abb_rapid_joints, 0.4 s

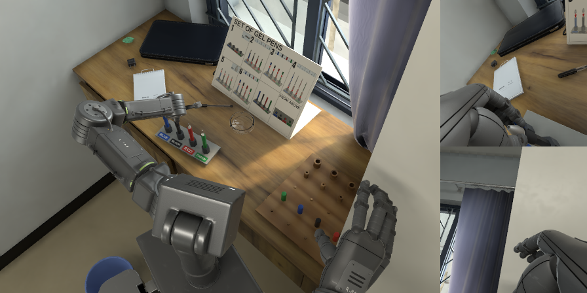R joints 54 143 14 123 -6 21 -153, 235 -120 1640, 53 74 -42, 65 -3 76, 81, tips 13 -10 103, 18 89 104, 3 90 105, -11 90 102, -24 88 86. L joints 65 112 -97 105 48 -58 101, 248 666 1008, 0 0 -100, -8 -100 0, 7, tips 13 -29 104, 20 -47 105, 5 -50 104, -8 -33 54, -18 -33 49. Torso joints 842. Base. Camera 5 -276 2165, 22 53 -82, 87 -49 -8
T_ROB_R: MoveAbsJ [54.5,143.2,14.1,123.2,-5.8,21.5,-153.4], vmax, fine, tool0;
T_ROB_R: g_MoveTo 80.6;
T_ROB_R: Set_thumb [12.6,-10.4,103.3];
T_ROB_R: Set_index [17.7,89.0,104.3];
T_ROB_R: Set_middle [3.3,89.6,105.3];
T_ROB_R: Set_ring [-10.5,89.9,102.2];
T_ROB_R: Set_little [-23.7,87.9,85.8];
T_ROB_L: MoveAbsJ [65.0,112.4,-97.1,105.4,47.6,-58.1,101.5], vmax, fine, tool0;
T_ROB_L: g_MoveTo 7.5;
T_ROB_L: Set_thumb [12.7,-28.9,103.9];
T_ROB_L: Set_index [20.0,-47.4,105.1];
T_ROB_L: Set_middle [5.0,-50.5,104.5];
T_ROB_L: Set_ring [-8.5,-33.4,54.3];
T_ROB_L: Set_little [-17.6,-32.9,48.9];
Set_torso [842.2];
Set_base [0.0,0.0,0.0];

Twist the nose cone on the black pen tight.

T_ROB_R: MoveAbsJ [54.4,143.2,14.1,123.1,-5.8,21.4,-153.4], vmax, fine, tool0;
T_ROB_R: Set_thumb [12.5,-10.3,103.3];
T_ROB_L: MoveAbsJ [58.0,117.7,-97.6,103.1,51.4,-27.6,71.1], vmax, fine, tool0;
T_ROB_L: g_MoveTo 3.6;
T_ROB_L: Set_thumb [12.7,-30.9,103.9];
T_ROB_L: Set_index [19.6,-46.1,104.6];
T_ROB_L: Set_middle [4.9,-49.7,104.0];
T_ROB_L: Set_ring [-8.5,-34.4,52.3];
T_ROB_L: Set_little [-17.4,-32.8,47.8];
Set_base [0.1,0.0,0.0];
